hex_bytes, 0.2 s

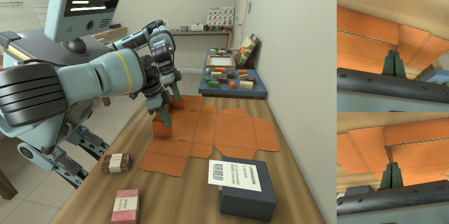R -19 364 543, 34 94 -5, 15 0 99, 2. L 26 371 758, 31 95 -8, 24 0 97, 2. Base. Camera 438, -3 51 86, 100 5 0

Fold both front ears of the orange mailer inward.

7FB7F880181380782DFFF8008078017F680A7E7FF7800800800
